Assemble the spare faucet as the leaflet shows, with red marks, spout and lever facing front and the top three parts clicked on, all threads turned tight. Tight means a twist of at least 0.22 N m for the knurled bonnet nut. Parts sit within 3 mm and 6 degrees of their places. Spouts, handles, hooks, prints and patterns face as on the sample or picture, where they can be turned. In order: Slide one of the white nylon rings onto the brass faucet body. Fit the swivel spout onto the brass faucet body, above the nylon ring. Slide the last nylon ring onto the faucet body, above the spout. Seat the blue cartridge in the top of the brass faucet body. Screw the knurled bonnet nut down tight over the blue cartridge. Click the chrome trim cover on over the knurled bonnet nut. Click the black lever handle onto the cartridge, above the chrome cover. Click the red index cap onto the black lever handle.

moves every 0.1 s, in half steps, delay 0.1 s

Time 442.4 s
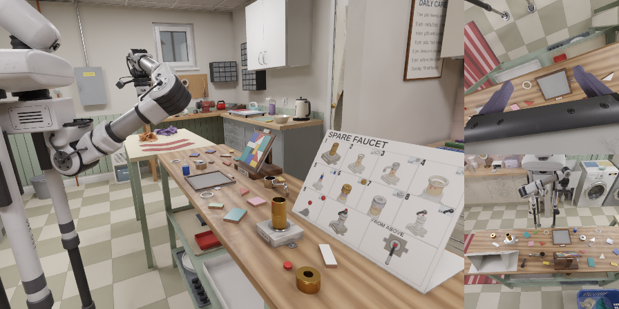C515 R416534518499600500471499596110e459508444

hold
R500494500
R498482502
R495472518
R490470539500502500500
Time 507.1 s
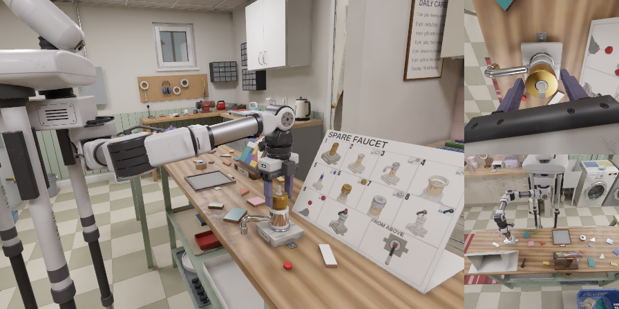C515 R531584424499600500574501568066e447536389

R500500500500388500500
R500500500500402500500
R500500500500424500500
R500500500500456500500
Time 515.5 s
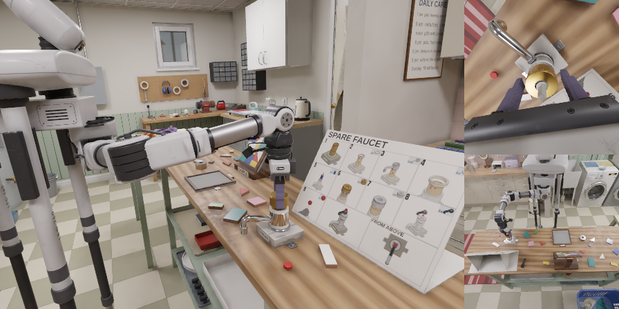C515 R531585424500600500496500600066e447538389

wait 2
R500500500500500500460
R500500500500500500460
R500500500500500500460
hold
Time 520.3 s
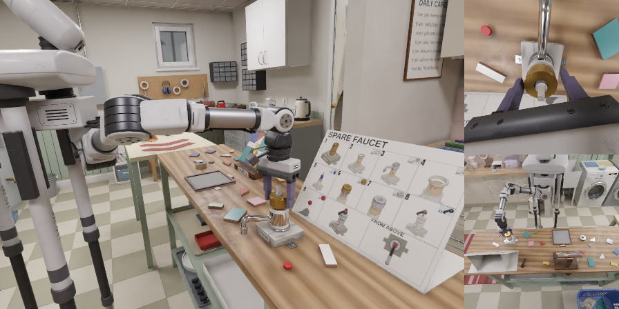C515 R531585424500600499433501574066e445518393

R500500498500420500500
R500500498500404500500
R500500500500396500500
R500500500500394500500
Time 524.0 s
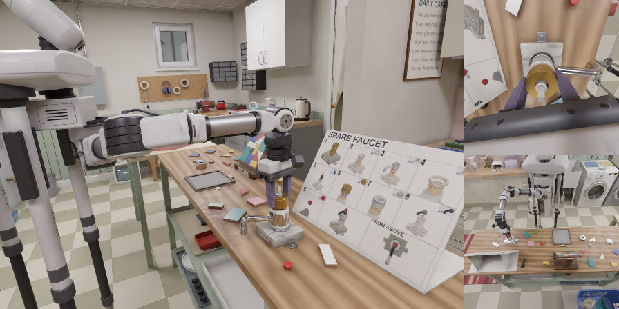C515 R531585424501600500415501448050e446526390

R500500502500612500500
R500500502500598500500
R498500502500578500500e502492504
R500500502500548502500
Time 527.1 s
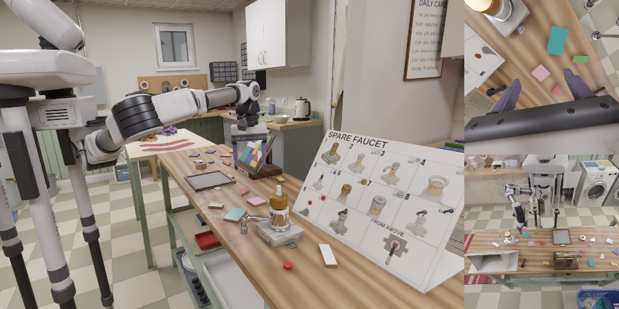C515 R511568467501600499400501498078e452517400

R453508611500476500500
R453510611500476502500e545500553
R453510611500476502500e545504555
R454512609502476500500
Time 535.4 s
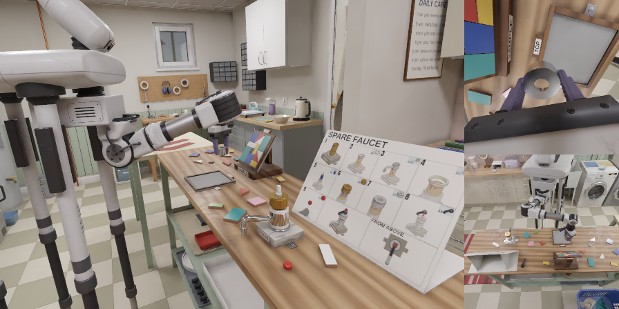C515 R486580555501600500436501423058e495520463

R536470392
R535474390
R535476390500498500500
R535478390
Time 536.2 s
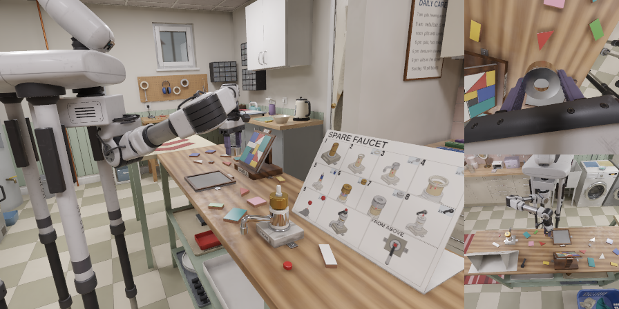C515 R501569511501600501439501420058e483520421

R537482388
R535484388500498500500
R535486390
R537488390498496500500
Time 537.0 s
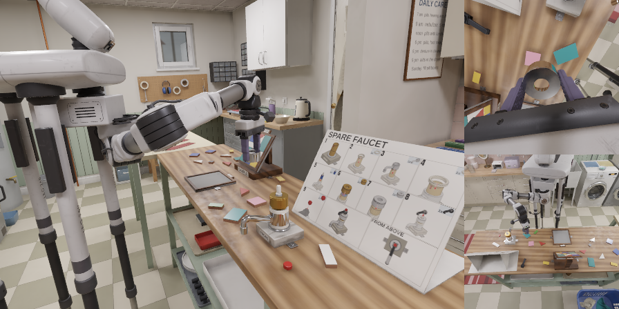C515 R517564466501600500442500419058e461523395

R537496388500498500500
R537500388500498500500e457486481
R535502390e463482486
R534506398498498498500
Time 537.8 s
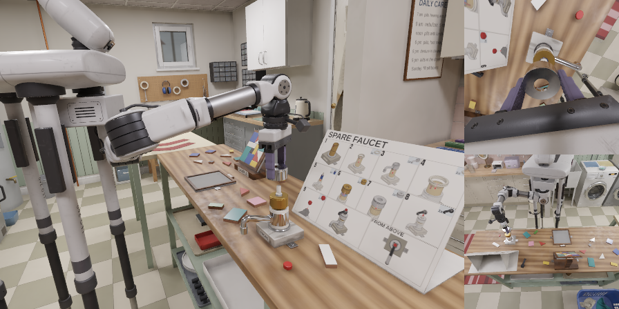C515 R531566426500600500444500417058e449525388

hold
hold
hold
R500508500502500500500
R498518500
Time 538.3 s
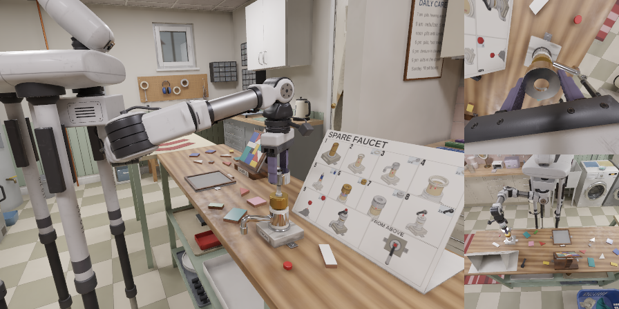C515 R531567424500600500445500417058e449525387

R498528498
R500532500500498498500
R500534500
R500532500
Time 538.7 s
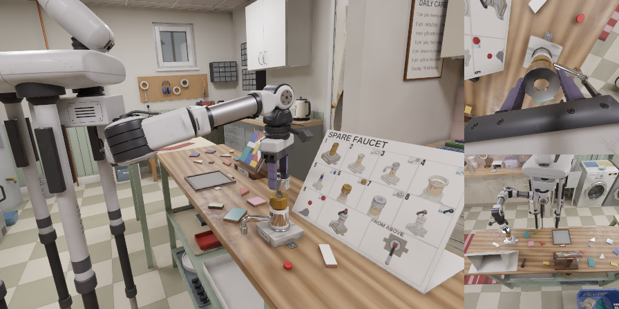C515 R531572424501600500445501417058e448528386

R500524498
R500516498
R500512500
R500510502
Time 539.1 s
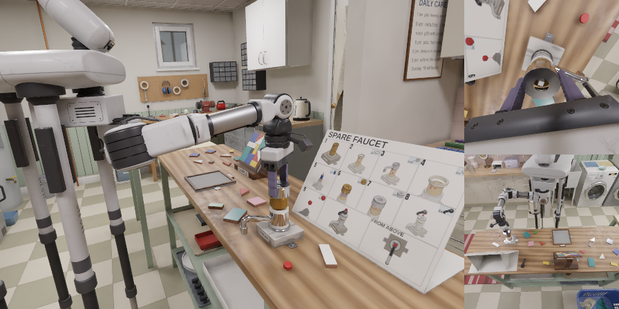C515 R531577424501600500445501416058e448531385

hold
R500502500
hold
hold
R500508500
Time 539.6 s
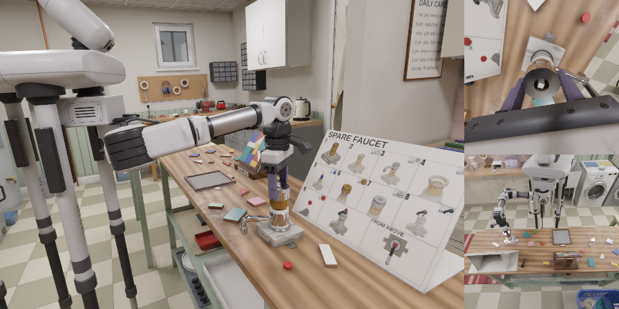C515 R531578424501600500445501416058e448531385

R500516500
R500524500
R500524500
R500522500
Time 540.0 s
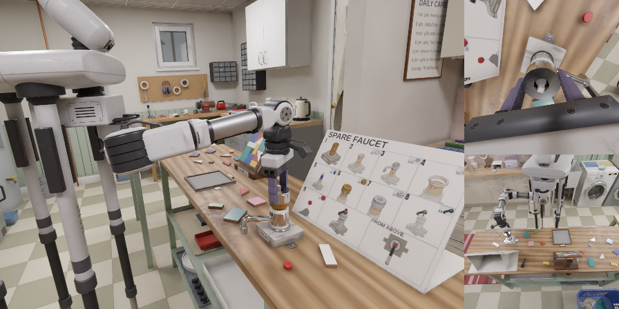C515 R531582424501600500445501416058e448532385

R500520500
R500518500
R500526500
R500530500
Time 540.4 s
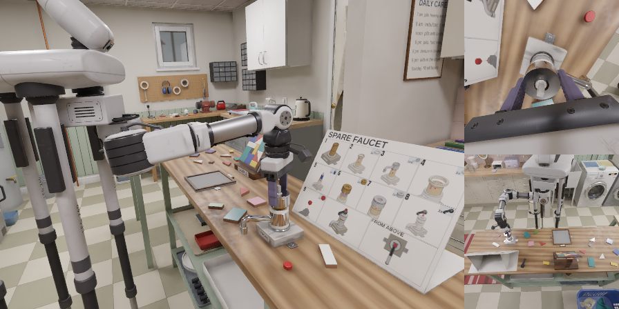C515 R531584424502600500445501416058e448534385

R500534500
hold
hold
R500522502
R500514502
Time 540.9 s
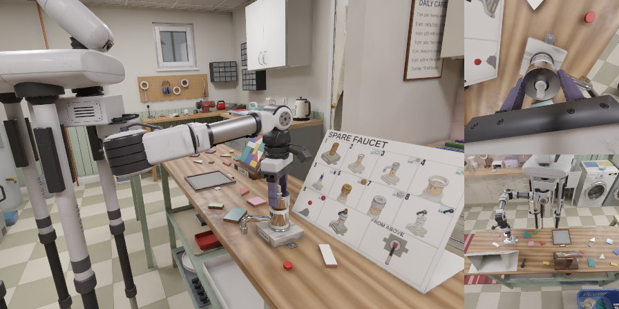C515 R531584424502600499445501416058e448534385

R500504502
R500496502
R500494502
hold
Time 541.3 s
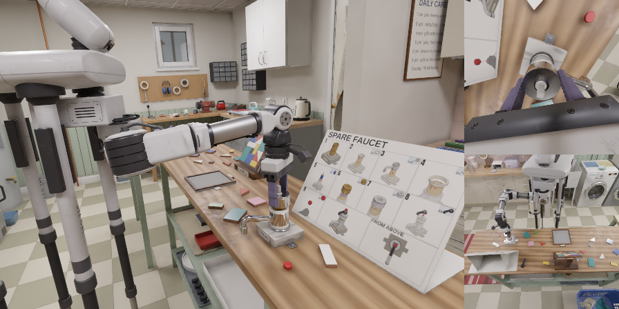C515 R531584424501600500445500416058e448534385

hold
R500494502502502502520
hold
hold
hold
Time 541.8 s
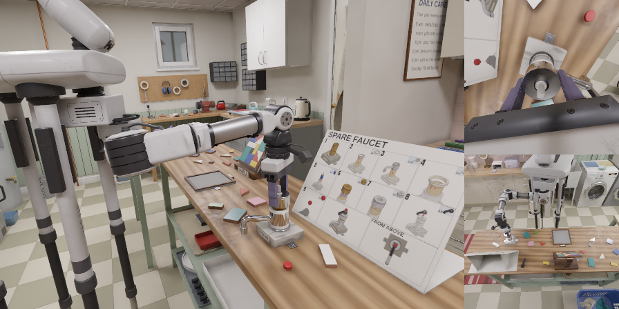C515 R531584424501600500445500416058e448534385

hold
hold
R500502498500500500500
hold
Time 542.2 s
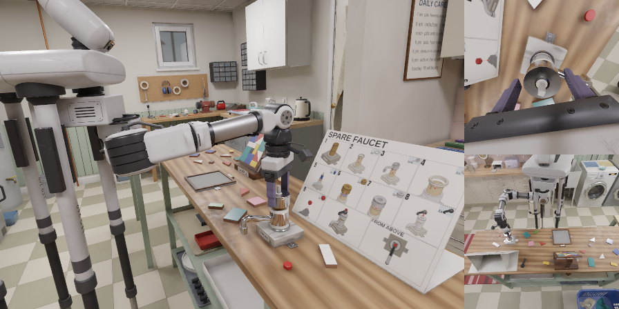C515 R531583424500600500445501417078e448533385

R498494500
R498482500
R500466502
R502448504500498500500
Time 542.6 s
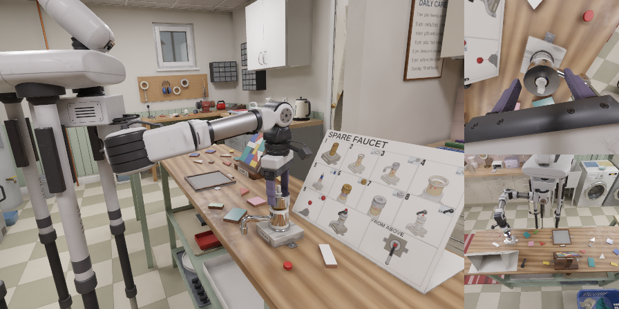C515 R531580424501600500445501417078e448532385

R509440519500494500500
R523440543498486502500
R536448568496480502468
R545454587496476502500
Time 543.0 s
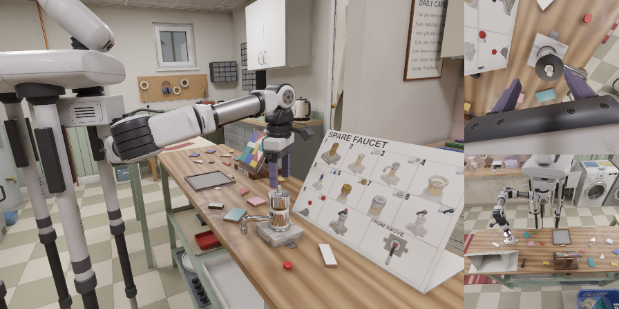C515 R534570430500600500450500413078e451527388

R548464595496472502500
R550472599496470502500
R552480601496470500500
R554486603496470500500e577498578
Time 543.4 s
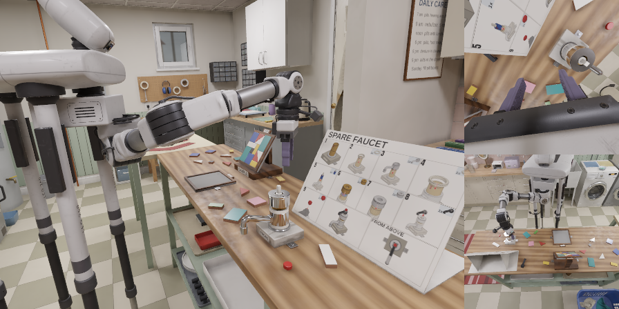C515 R544562452499600496470496405047e470521404

R554492603496470500500
R552500603496470500500
R552508601496472500500
R552518601496472500500
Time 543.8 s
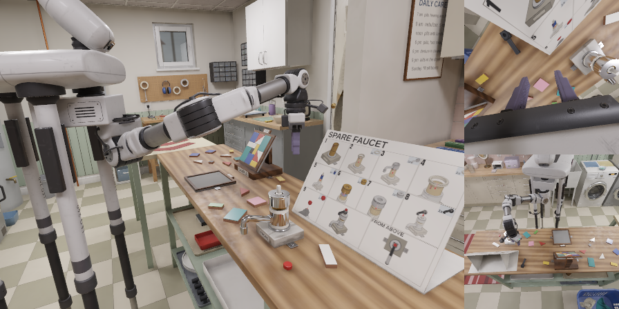C515 R554562472499600493490493401046e484522422

R552532597496472500500
R550548593496472498500
R543566580498476498500
R532584562498482498500
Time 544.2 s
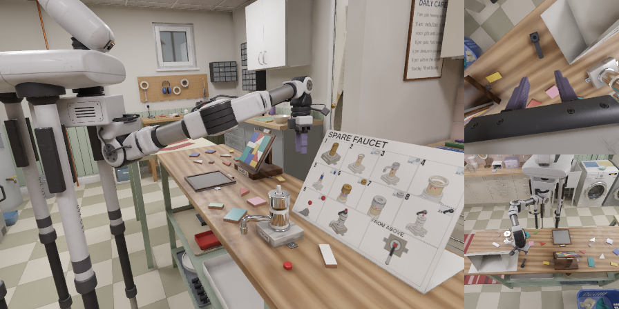C515 R564570491500600490509490401046e493526440

R522588539500488498500
R513582517
R508572504
R508564494
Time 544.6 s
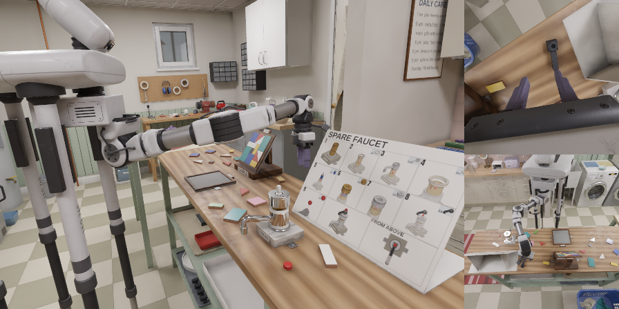C515 R567585496502599490514490402046e496532444

R513558485500500500500
R523550477
R532540470
R538526466
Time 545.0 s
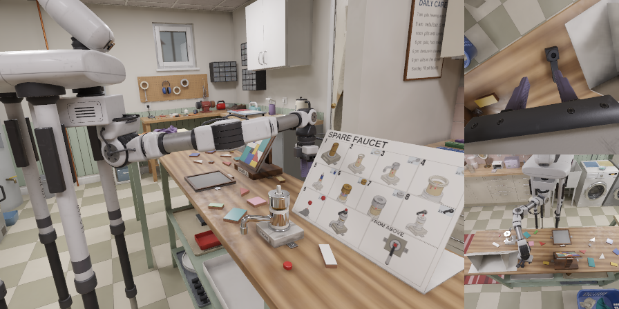C515 R571597492501599490514490402046e497539443

R536516464
R530508470
R519504481
R509500491
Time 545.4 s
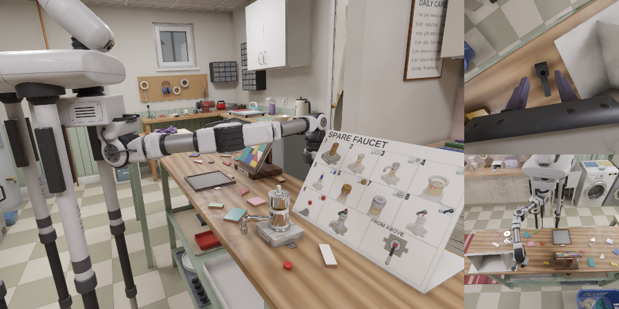C515 R577599487501599490514490402046e498541446

hold
hold
hold
R498510500
R498522500
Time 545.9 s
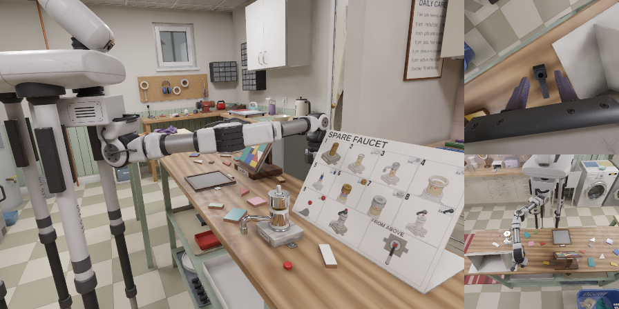C515 R577600486502599490514490402046e498541446

R498536500
R496540500498502500500
R496536500
R498528500
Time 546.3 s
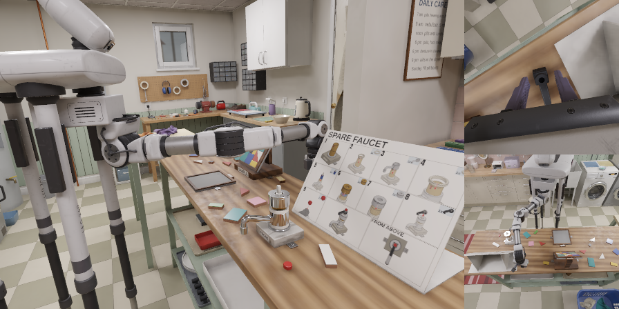C515 R577607486502599489513489402046e498545445

R500516500
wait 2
R500498500500500500460
R500500500500500500460
R500500500500500500460
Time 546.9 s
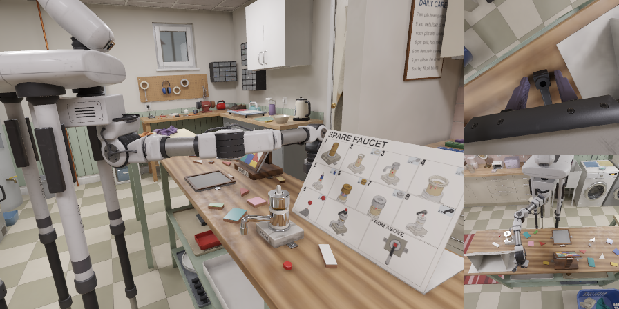C515 R577609486502599489513489402046e498546445

hold
R500500500500500500460
R500500500500500500469
hold
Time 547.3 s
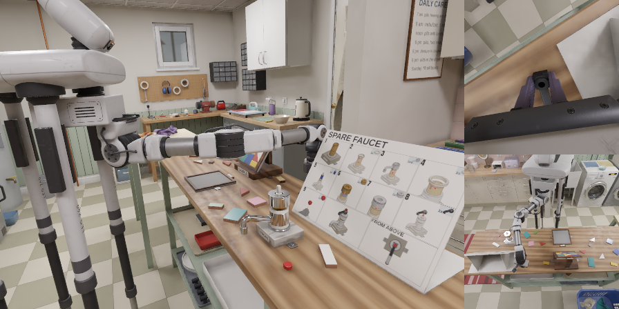C515 R577609486502599489513489402025e498546445

hold
R500498500
R502488500
R500474500
R494456506
R485446515
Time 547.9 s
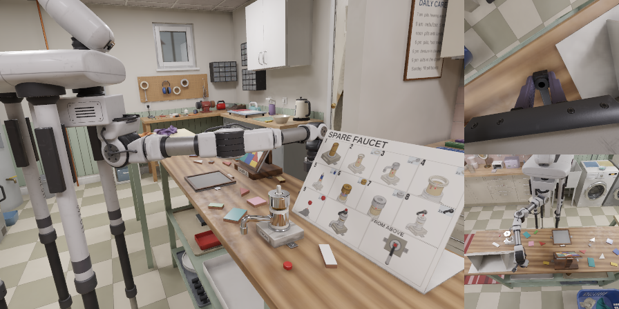C515 R577607486502599489513489402025e498545445

R474452528
R462466536
R460466538
R466456534
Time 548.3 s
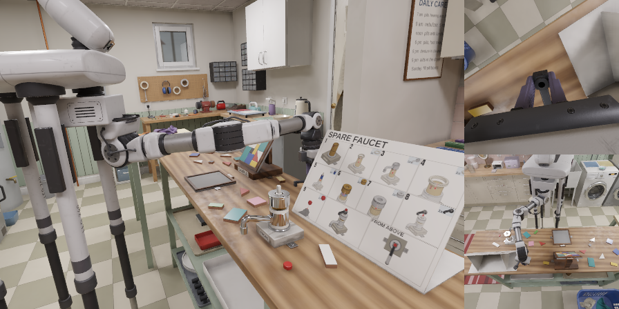C515 R572598491502599489513489402025e497540444

R477444525
R487434515
R490424501500498500500
R489416485
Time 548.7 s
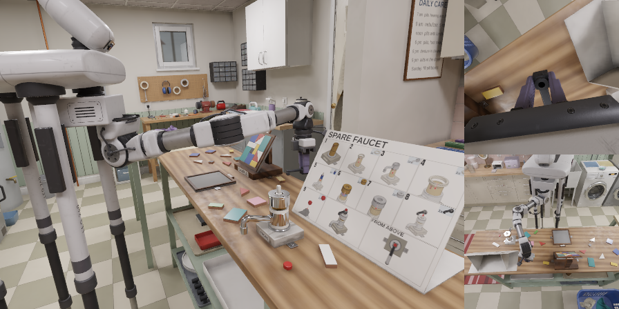C515 R567587496502599489513489402025e496534443

R477414457500496500500
R466416436502492502500
R457428414502490502500
R452442405502488502500e453476411
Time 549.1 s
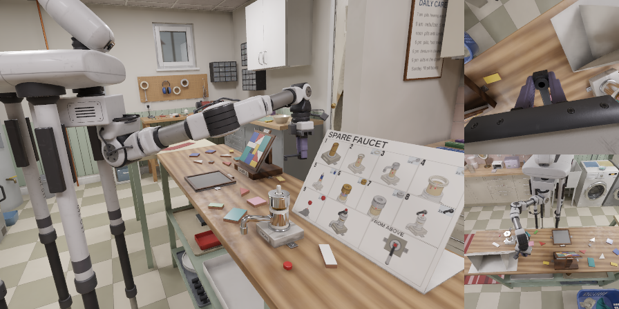C515 R563571489502599490516489402025e492525437

R450456399500488500500e446486407
R448464395500488502500
R445474393500488502500
R443480393502488502500
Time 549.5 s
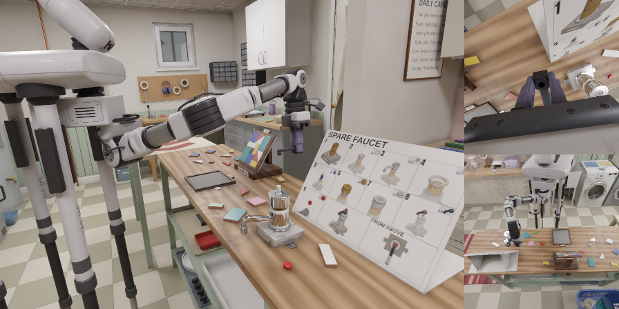C515 R552560467503600491526490404025e479521414

R443488393502488502500
R445492391502488502500
R445500391502488502500
R445508393502488502500
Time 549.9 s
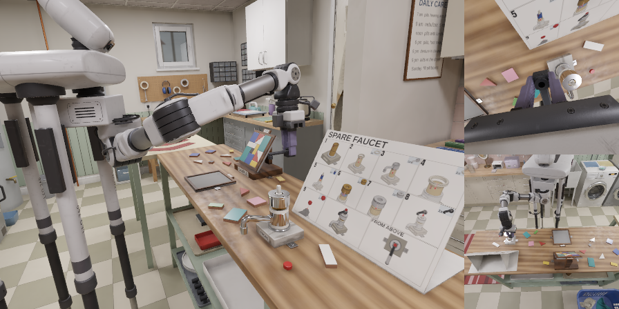C515 R541557445503600493534492406025e464522398

R450518405500488502500e421496447
R457528418500490502500e427492458
R471530446
R484528471
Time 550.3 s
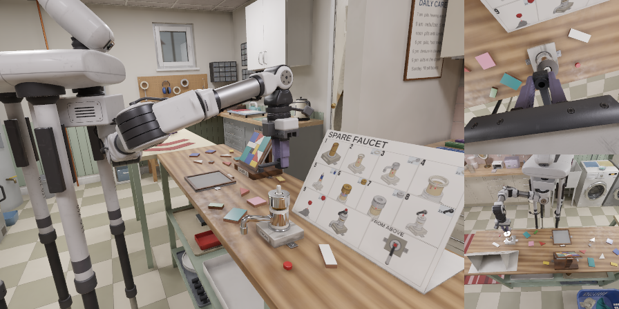C515 R532561426503600494541493409025e450522389

R495516490
hold
R500500500500498500500
hold
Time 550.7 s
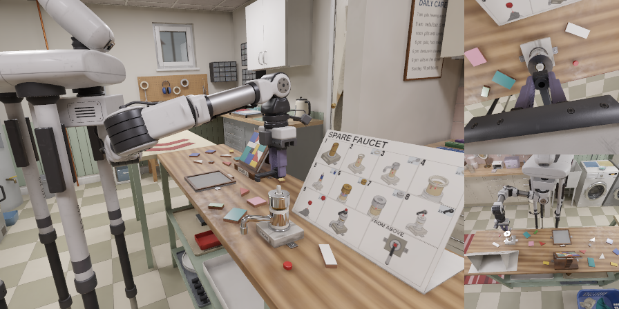C515 R531564424503600494541493409025e449523388

hold
hold
R502508502502502500500
R502516502504502502500
R502524500508502504500
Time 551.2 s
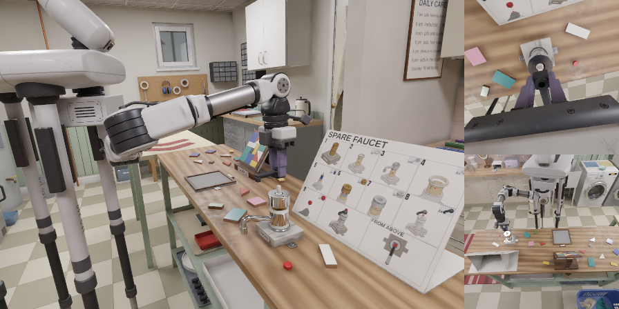C515 R531565424503600494541494409025e449523388

R502526500508500504500
R502524500506500502500
R500518500
R500512500
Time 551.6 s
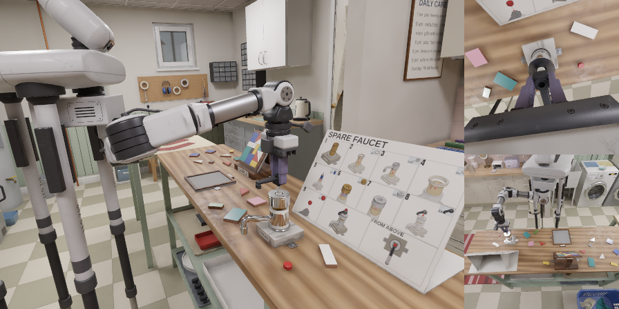C515 R532570424501600499541499409025e449527387

R500510500
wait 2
R500506500
R500504500
hold
